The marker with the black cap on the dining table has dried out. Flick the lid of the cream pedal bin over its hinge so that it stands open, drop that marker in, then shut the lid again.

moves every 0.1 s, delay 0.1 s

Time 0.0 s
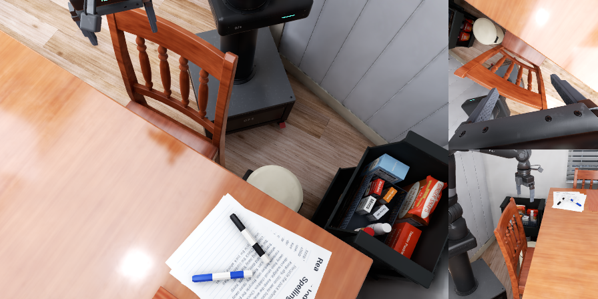C572 R449634353500600500404500473110e501566439

hold
R507503496499502499500
R517508491498505498500
R531515483497510497500
R542522476496514496500
R551526471495517495500
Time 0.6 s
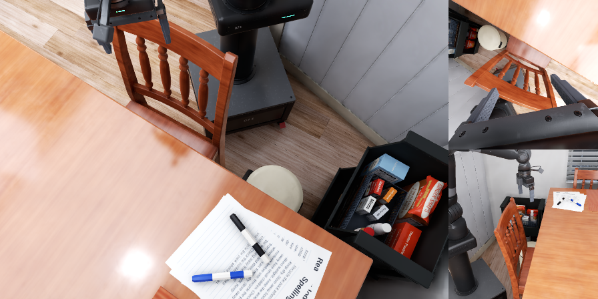C572 R458639348503600497401502483110e502566439

R553527469494518495500
R554527469494518495500
R554527469494518494500
R554527469494518494500
R554527469494518494500
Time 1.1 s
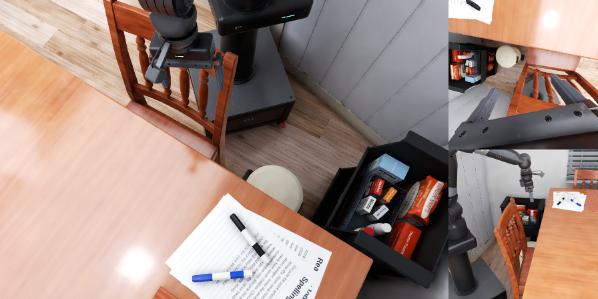C572 R489655331510598484402512517110e505566434

R554527468494517494500
R553528469493517495500
R552530470493518495500
R551533472493519494500
R548537475493519494500
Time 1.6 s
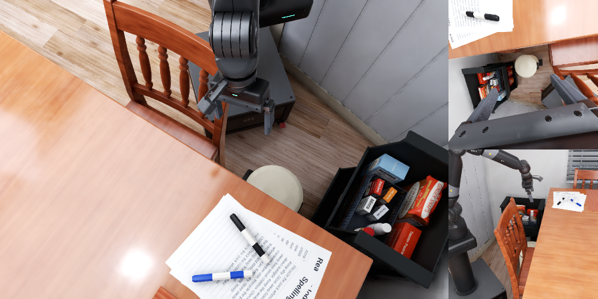C572 R514668317512595471413524542110e507568426

R546542479493520494500
R541548484493520494500
R535554490493520494500
R528558497493519494500
R522560503494518495500
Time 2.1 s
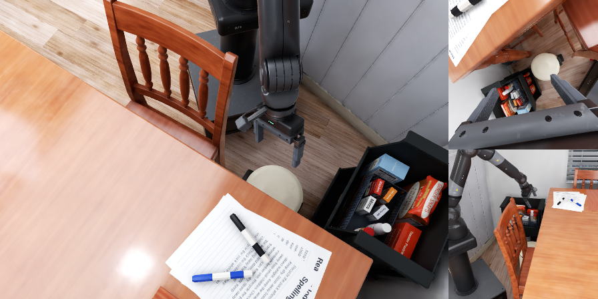C572 R535693309510590457436538566110e515574411

R513562509494517495500
R507563514494515496500
R500563519495514496500
R496561522496513497500e530530468
R492561524496513497500e526535466
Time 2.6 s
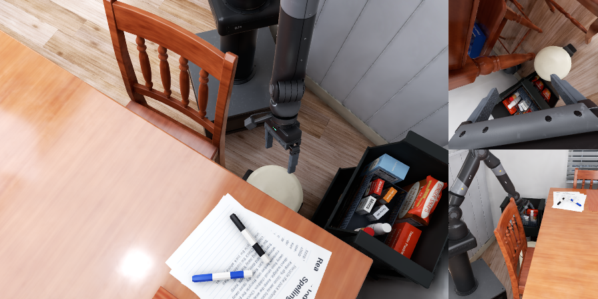C572 R540725316504585448460549577110e533585396

R493560525496512497500e521540464
R491560526496511497500e516545462
R492560526496511497500
R492561526496511497500
R492560526496511497500
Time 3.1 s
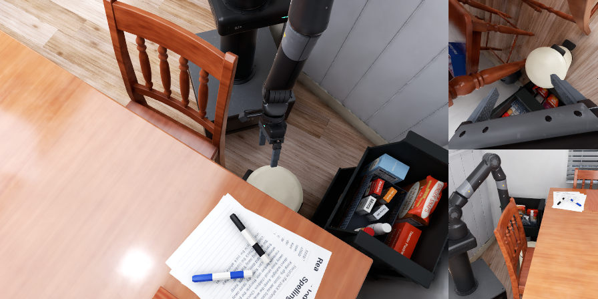C572 R536756328497581442480557580110e543606377

R492560526496511497500
R492560524496512497500e507568472
R491562519496512496500e504571476
R489563512496513496500e499573480
R486562501496514496500e492570484
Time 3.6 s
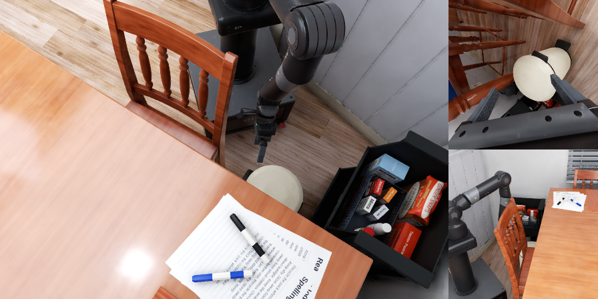C572 R531791340488577437503563577110e546648359

R485559492496514496500e488564489
R487548489496512496500e487551493
R491534492497508497500e490536497
R495518495498505498500
hold
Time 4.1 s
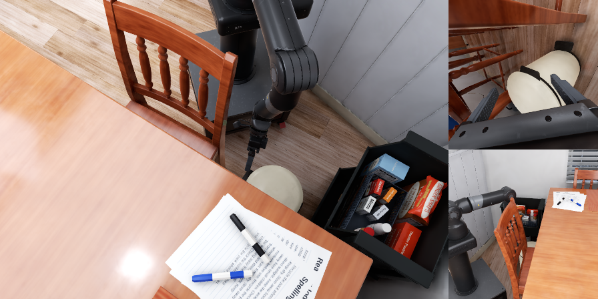C572 R525813336481574436520567572110e542670356

R500500499
hold
hold
R500500500
R500502498
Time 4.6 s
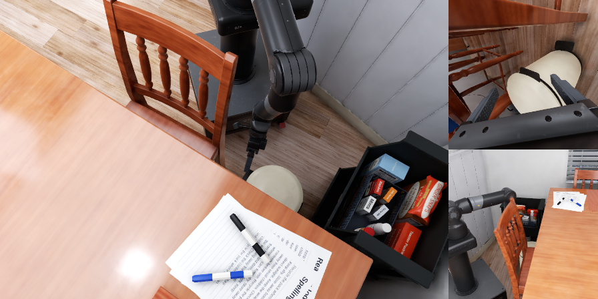C572 R525814336481574436521567571110e541671356

R499509492
R497516486
R496521482500501500500
R496522480
R496521481
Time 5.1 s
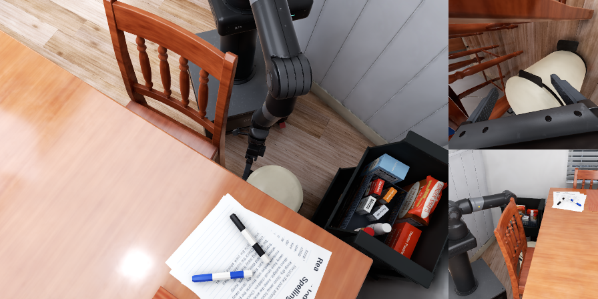C572 R524821330480574436522567571110e540676355

R496518483
R496514486
R497508488
R498498490501499501500
R501487491502496504500
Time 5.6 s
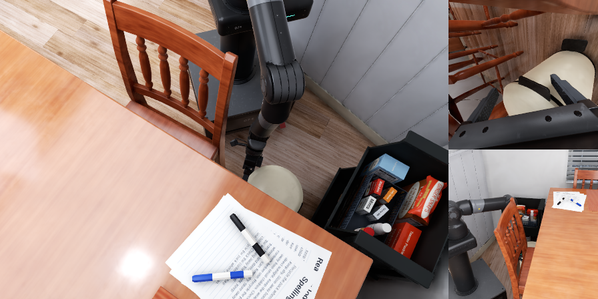C572 R522828322480574436522567571110e537684356

R506474493503491508500e523475502
R512462494504485513500
R522446490507480519500
R532434485509476524500
R545427477510475526500e581438541
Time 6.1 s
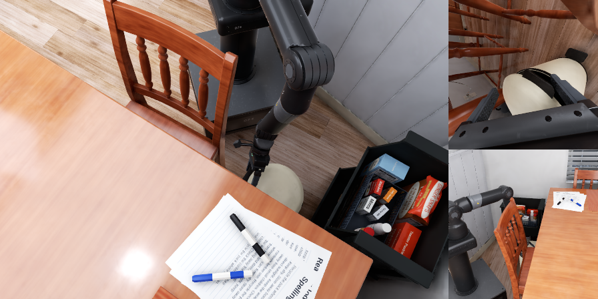C572 R530806318478576438482559579110e558662361

R554427472511476526500e588448557
R559437468510479523500e584469564
R559451468509482520500
R560461467509483518500
R571467461509483517500e569559577
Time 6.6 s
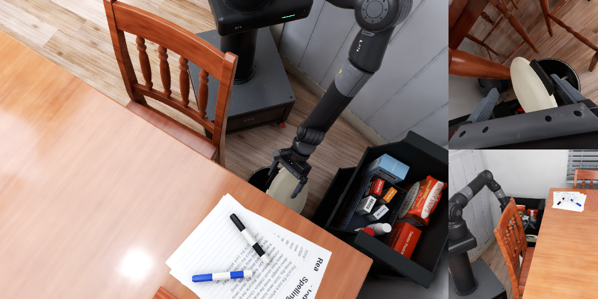C572 R555779306470577443439531573110e591649385

R583473455510482518500
R581484459510483518500
R569495465509486515500
R543500477505491510500
R519501490
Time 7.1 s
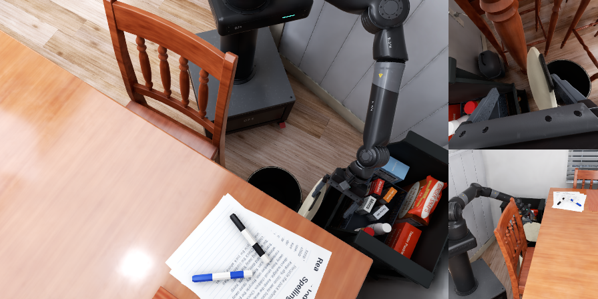C572 R593771286462576448416496555110e608681406

R504500498500498500500
hold
R499499500
hold
R498494507
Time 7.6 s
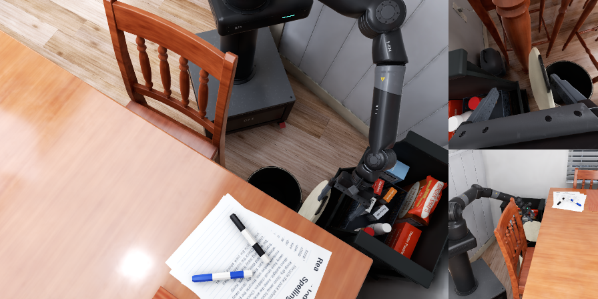C572 R594771286463576447415496553110e608681406

R497485516499501500500
R502471524499502499500
R507460528500503499460
R501451521500507496460
R487448509500512493460e502458507
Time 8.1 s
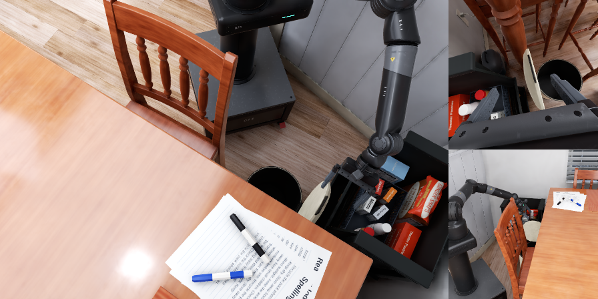C572 R595755296463577448418499557108e614666417

R474445498500516490460e493457493
R470445494501519488460e488456487
R468443492501520487460e485457484
R469444492500520488500e483459484
R468444492500519488500e481461485
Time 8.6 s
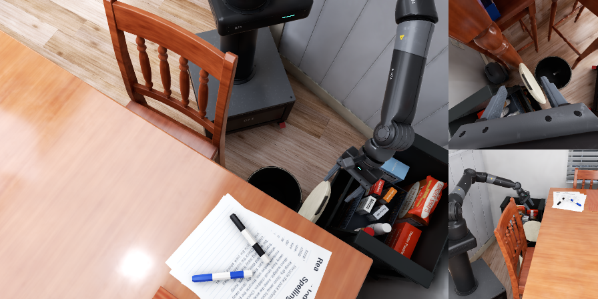C572 R580727294465585460442513580063e608644411

R469444492500519488500
R469444492500519488500
R469444492500520488500
R469444492501520487500
R469444491501519487500e473473483
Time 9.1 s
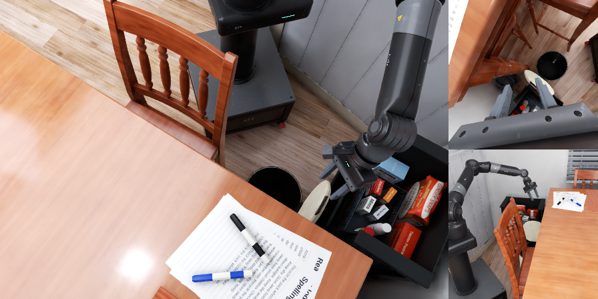C572 R564698289473592472477522595050e596625403

R468447490500520487500
R466451487500521487500
R463459484500523486500
R461469480500523485500
R460480477500524484500
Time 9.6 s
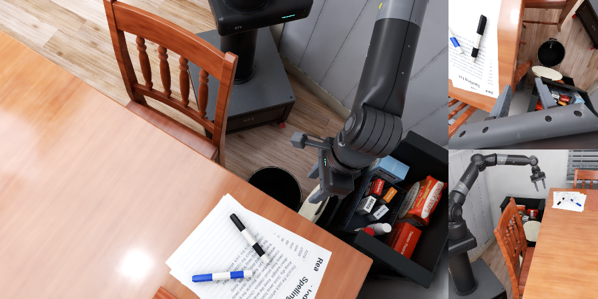C572 R548676283485597480515523596050e583617394

R459489474500524484500e456503464
R459497472500524484500e455509464
R459502471500523485500e453513465
R458504470500523485500
R460506470499523485500
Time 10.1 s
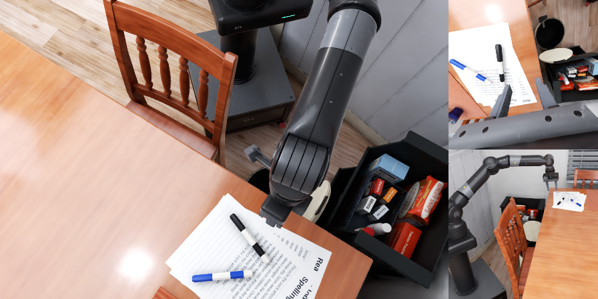C572 R525672267506598483562510578050e555620372

R465505474499520487500
R476503481499514490500
R487502489500508495500
R495501496500503498500
hold
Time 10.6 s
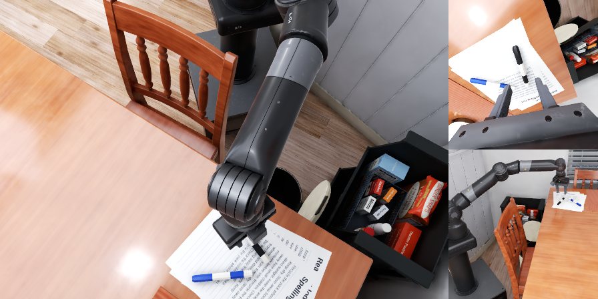C572 R514674259516597480579500562050e539625365

hold
R502512499499500500482
R503525497499499500500
R504534496e509515496
R503533496
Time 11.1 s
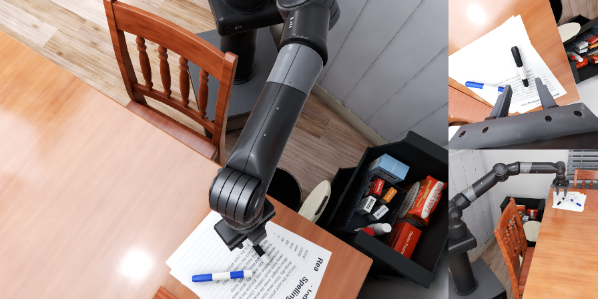C572 R515681258516597480578500563045e540626364

R504529497
R502522498
R501512499
hold
hold
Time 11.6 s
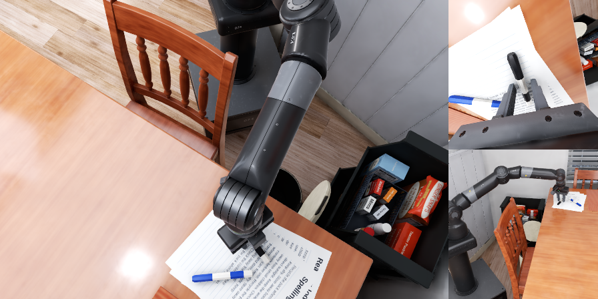C572 R516692257516597480578500563032e543632363

R500499500500500500490
R500500500500500500490
R500500500500500500468
hold
hold
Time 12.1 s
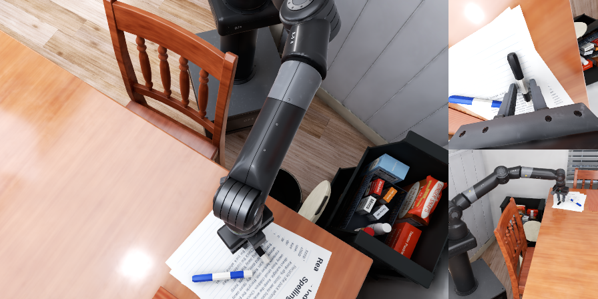C572 R516692257516597480578500563024e543632363

hold
hold
hold
hold
hold
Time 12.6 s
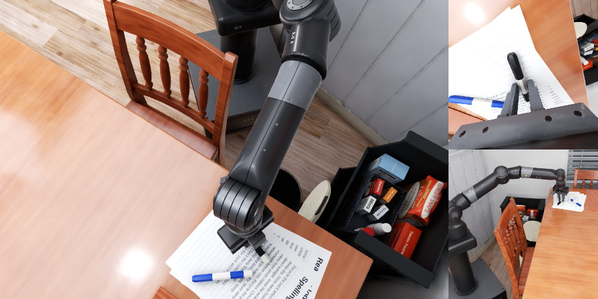C572 R516692257516597480578500563015e543632363

hold
hold
hold
hold
R500487500
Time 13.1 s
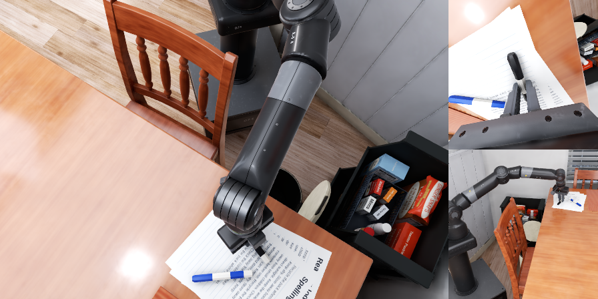C572 R516692257516597480578500563014e543632363

R501473500
R503460503500499501500
R507459507500497502500e504484508
R520467518500493504500e525480516
R534479529500489507500
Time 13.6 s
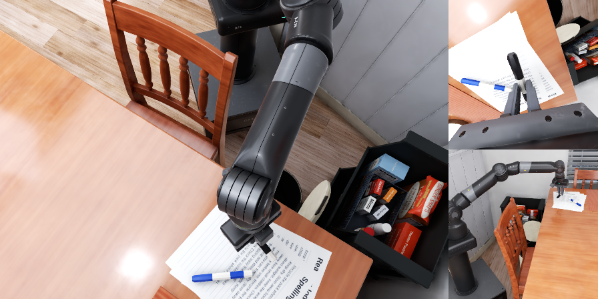C572 R518677259515597480576502565014e542626365

R545489538500486510500
R548495543500484511500
R550498545501483511500e556482544
R550498545501483511500e552486546
R550500544501483511500e548488548
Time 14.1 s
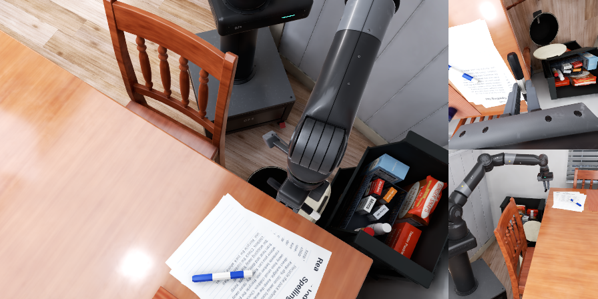C572 R541673279504598482555513582014e568614383

R550502544501483512500e544490550
R548510544501482512500e541495551
R543520543500481513500e539500550
R533535539500480513500e535507543
R522548532501481512500
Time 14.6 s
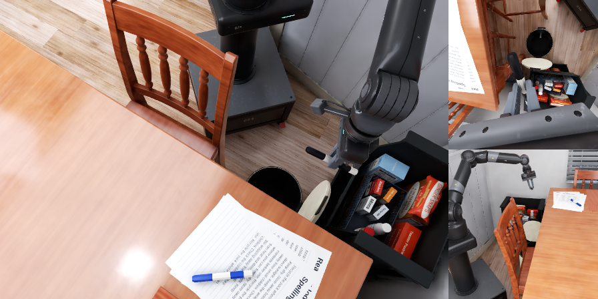C572 R565678302489597480522522595014e590610409

R508558523501484511500
R497562514500487509500
R489564507500489507500e513524496
R484564504500490506500
R482565502500491506500
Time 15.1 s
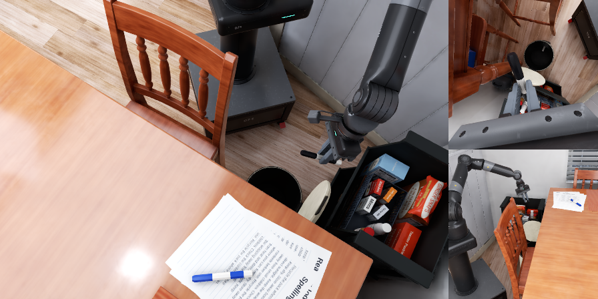C572 R565709310479595476494523597014e601619417

R482564502499491506500
R482564502500491506500e503528482
R483564502500490506500e502530480
R482564502500491506500e499531478
R482564502499491506500e496530477
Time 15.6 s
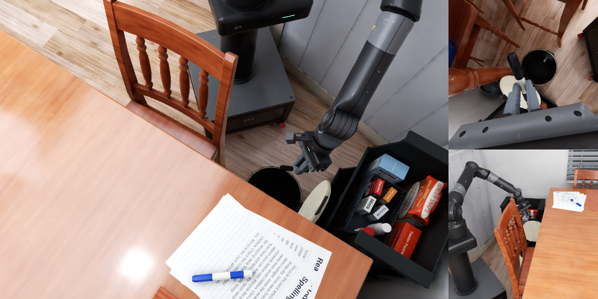C572 R555746312472592472473521594014e603636405

R483564502500491505500e494531475
R483564502500491505500
R485564501500491505500
R488564500500491505500
R492562499500493504500
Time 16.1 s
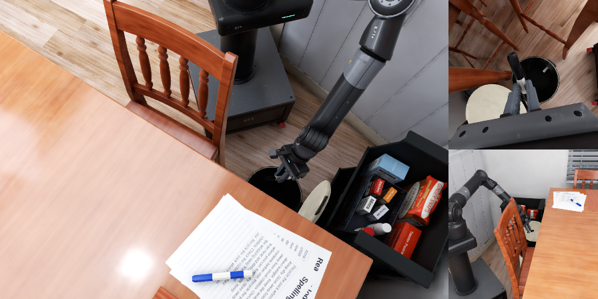C572 R548776312469589468459518589014e599650395

R496560498499494503500
R501558497499495503500
R504556496500496502500e500558502
R507555496500497502500
R506553495500497501500
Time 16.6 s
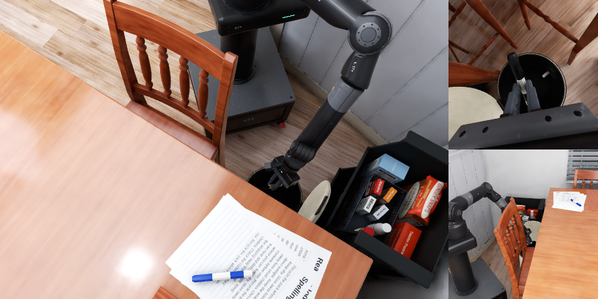C572 R547807311466587465450515585014e596676389

R506543496499497501500
R504528497
R503514499
R501504499
hold
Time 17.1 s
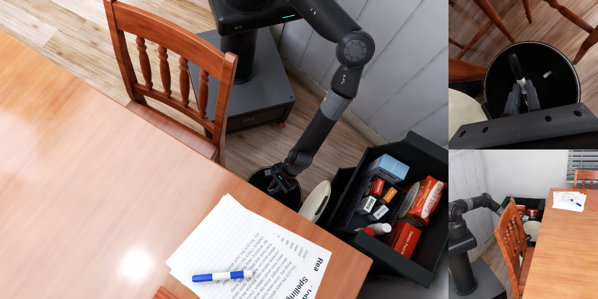C572 R548824310466586463447515584014e595698393

hold
hold
hold
hold
R499499499
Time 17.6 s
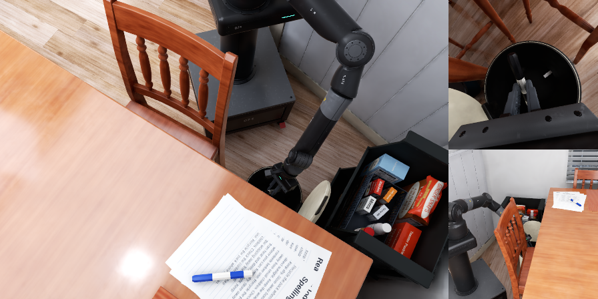C572 R549823310466587463447515584014e595698393

hold
hold
hold
R500500500500500500514
hold
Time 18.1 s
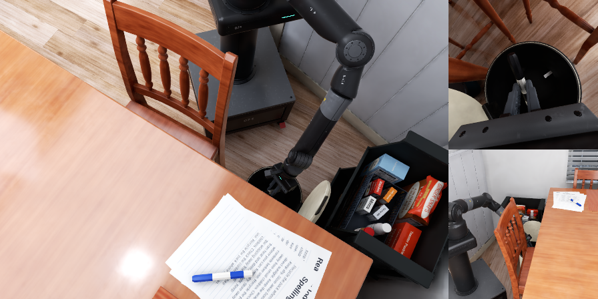C572 R548823309466587463447515584014e594698393

hold
hold
hold
hold
R501498501500499500535
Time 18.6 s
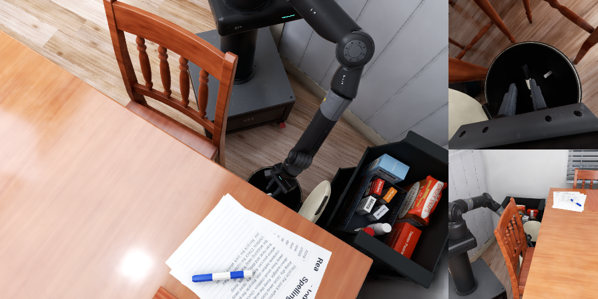C572 R548823309466587463447515584028e594698393

R506488502500498501500
R513475502500497502500
R522460503500494504500
R527448504500493505500
R530441505500492506500e530466534
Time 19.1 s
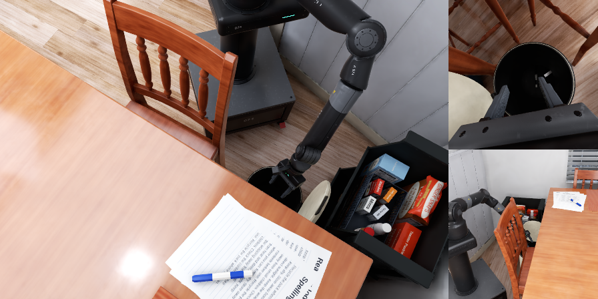C572 R555811311466585460441513580063e599690396

R530440505500492506500e528468537
R531440506501491506500e525469538
R531439505501491506500
R531439505500492506500
R531440505500492506500
